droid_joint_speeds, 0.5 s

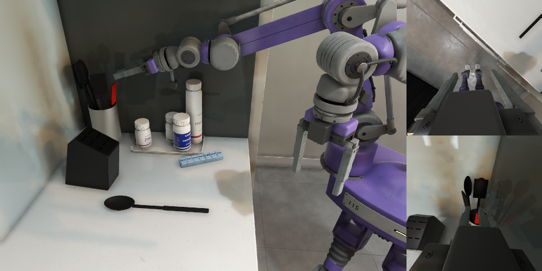R joints 47 18 109 -5 17 9, 484 -718 267, 61 -72 -34, -77 -64 -1, 19. L joints -31 9 89 -2 87 31, 408 -65 227, 0 0 -100, 0 -100 0, 80. Torso joints 332. Camera 892 159 621, -55 -65 -53, -76 65 0

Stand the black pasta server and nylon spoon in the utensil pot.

[-0.30, -0.04, -0.13, -0.17, 0.66, 0.25, 0.76, 0.00, 0.00, 0.00, 0.00, 0.00, 0.00, 0.00, 0.000]
